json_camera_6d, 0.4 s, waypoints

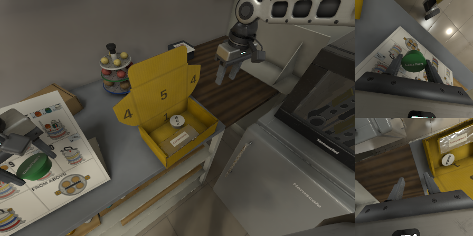R 164 -136 539, -6 59 81, -86 39 -34, 50. L -306 103 340, -1 64 77, -51 66 -56, 58. Base. Head -10 50. Camera 519, 0 -64 -77
{"right": {"position": [0.164, -0.136, 0.539], "rotation": [0.515, 0.710, -0.481, -0.855, 0.388, -0.344], "gripper": 0.050}, "left": {"position": [-0.306, 0.103, 0.340], "rotation": [0.863, 0.393, -0.318, -0.506, 0.658, -0.557], "gripper": 0.058}, "base": [0.000, 0.000, 0.000], "head": [-0.176, 0.874]}

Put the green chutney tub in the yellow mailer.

{"right": {"position": [0.164, -0.136, 0.539], "rotation": [0.515, 0.709, -0.481, -0.855, 0.387, -0.345], "gripper": 0.050}, "left": {"position": [-0.169, 0.086, 0.388], "rotation": [0.784, 0.526, -0.330, -0.617, 0.599, -0.509], "gripper": 0.057}, "base": [0.000, 0.000, 0.000], "head": [-0.176, 0.873]}
